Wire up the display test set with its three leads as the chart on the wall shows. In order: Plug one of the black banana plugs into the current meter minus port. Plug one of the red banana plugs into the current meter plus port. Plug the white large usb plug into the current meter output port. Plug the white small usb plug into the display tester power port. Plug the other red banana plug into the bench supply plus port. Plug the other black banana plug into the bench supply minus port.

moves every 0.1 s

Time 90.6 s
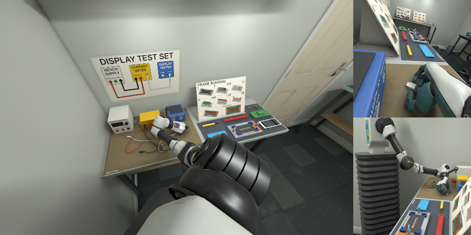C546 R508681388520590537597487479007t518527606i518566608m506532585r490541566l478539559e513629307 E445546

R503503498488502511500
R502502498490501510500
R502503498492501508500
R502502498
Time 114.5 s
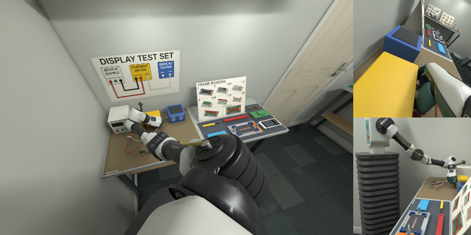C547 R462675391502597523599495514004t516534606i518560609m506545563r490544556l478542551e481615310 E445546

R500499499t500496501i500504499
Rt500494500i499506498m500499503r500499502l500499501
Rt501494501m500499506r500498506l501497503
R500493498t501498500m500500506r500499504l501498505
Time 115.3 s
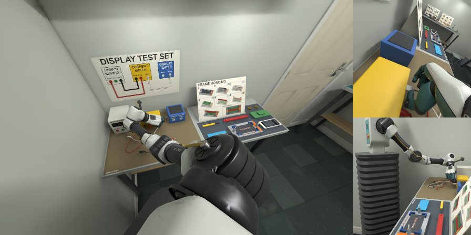C547 R463667387501597523599495514011t517528606i517566608m506543573r490540564l478539557e484618309 E445546

R505474478m500500501r500500502l501500502
R505481482m500500501
R503489489l500500502
hold
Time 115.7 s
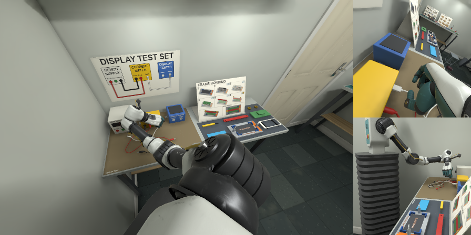C546 R464662382501597523599495514011t518528606i517566608m506543574r490540566l478539559e488623305 E445546

Rl500500501
hold
R499498498t500502500
R492497491500496500500t500503500i500497499m500500499
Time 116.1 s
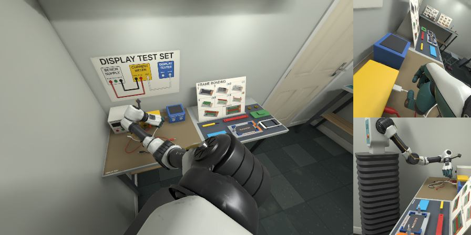C547 R464662382502597523599495514010t518529606i517565608m506543574r490540566l478539559e488623305 E445546

R483496484500491500500i500498500m500500501
R472498478499482500500t500503499i501496499m500500499r500500499l501500499
R465500477499475501500t500499500i500500501m500500501r500500501l501500500
R460503478498470501500t500503499i500496499m500500499r500500499l500500499
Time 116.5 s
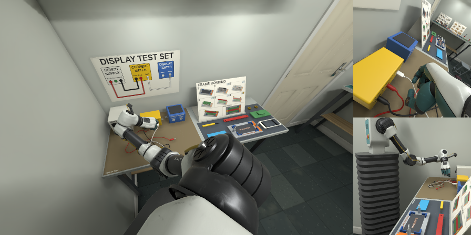C546 R453662374496598521593496538007t518531606i518563608m506543574r490540566l479539559e486626298 E445546

R458505481498468501500t500498501i500500501m500500501r500500501l500500501
R457506483498466501500t500499501
R457507484498466501500
R457509486498467501500
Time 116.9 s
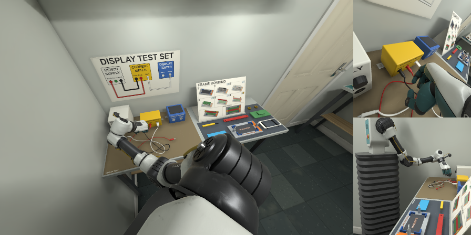C546 R436665368487598514569498573007t518530606i518563608m506543574r490540567l479539560e484628288 E445546

R457510488498467501500
R458513490498468502500
R461514493499470502500
R469515497499478501500
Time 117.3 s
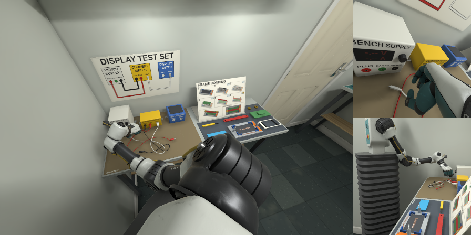C546 R421670365482598506535501594007t518530606i518563608m506543574r490540567l479539560e481628285 E445546

R478514501499487501500
R489509502500495501500
hold
hold
